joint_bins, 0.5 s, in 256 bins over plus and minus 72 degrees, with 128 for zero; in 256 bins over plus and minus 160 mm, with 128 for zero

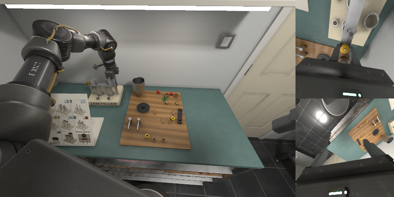R joints 151 41 -79 138 -69 59 -138, 266 -183 488, 11 16 -98, 20 96 18, 110. L joints 106 37 -132 61 -68 26 47, 617 467 157, 0 0 -100, 93 37 0, 27. Torso joints 808. Base. Head 21 46. Camera 125 29 645, 64 25 -72, 36 -93 0

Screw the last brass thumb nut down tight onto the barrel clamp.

128 128 128 128 128 128 128 255 127 127 128 127 128 129 28 40 129 128 128 128 128 128
